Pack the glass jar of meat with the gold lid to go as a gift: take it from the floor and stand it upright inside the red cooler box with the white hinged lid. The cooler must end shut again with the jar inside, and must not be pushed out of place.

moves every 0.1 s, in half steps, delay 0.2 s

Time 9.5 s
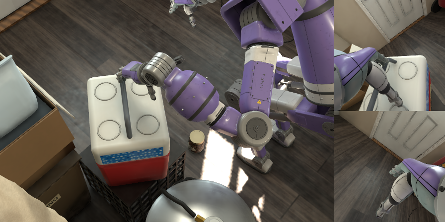C559 R514794536500600500427500568096t515488623i521606624m504606625r487607622e575713573 L477758427500600500573500432096t515512623i521394624m504394625r487393622e555733375

hold
R500494500 L500494500
R500478500e508490500 L500478500e498492501
R500458500e515478498 L500460500e497480503
R500446500e518466495 L500448500e496468501
R500446500e516460494 L500446500500500500500e494462500
R500454500e514464494 L500452500e496464501
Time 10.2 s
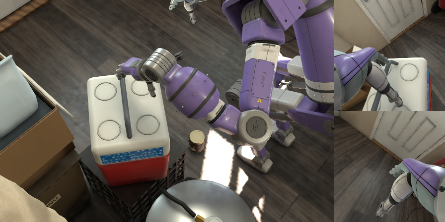C559 R514787536500600500427500568096t515488623i521606624m504606625r487607622e578709572 L477751427500600500573500432096t515512623i521394624m504394625r487393622e553730375

R500466500e512470493 L500464500e499468502
R500482500e511484493 L500480500e499478502
R500496500e505498497 Le501492502
L500502500
hold
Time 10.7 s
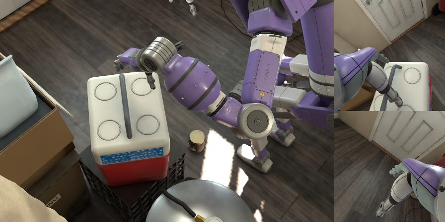C559 R514779536500600500427500568096t515488623i521606624m504606625r487607622e580702571 L477743427500600500573500432096t515512623i521394624m504394625r487393622e553723375

hold
hold
L499504498498500506500
L497512495496500513500
L496524493494498527500
